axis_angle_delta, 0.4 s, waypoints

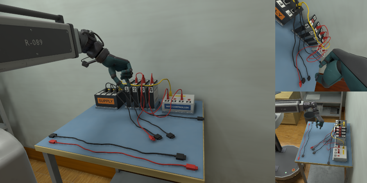R 599 -44 203, -25 -45 -86, 92 -39 -7, 6, tips 15 30 122, 16 65 123, 6 37 87, -9 31 78, -18 32 70. Base. Camera 1 -329 386, 88 35 -31, 34 -94 -9

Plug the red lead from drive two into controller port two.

position: -5.4 -6.5 -7.4; rotation: -0.59 0.30 -0.75 21.6; gripper: 0.6; thumb: 0.0 0.0 0.0; index: 0.0 0.0 0.0; middle: 0.0 0.0 -0.1; ring: 0.0 0.0 -0.1; little: 0.0 0.0 0.1
base: 0.0 0.0 0.0
